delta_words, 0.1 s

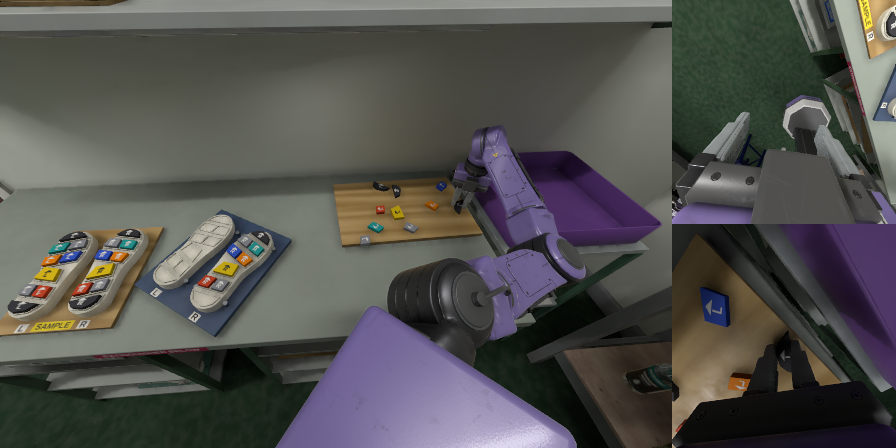R 397 543 579, 0 100 0, 89 0 -45, 21. L -547 285 -93, 0 100 0, 59 0 81, 94. Base. Head -54 48. Camera 1416, 0 75 67, 100 0 0

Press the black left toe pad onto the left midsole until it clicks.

R up 4 close 21 L right 0 B500500500
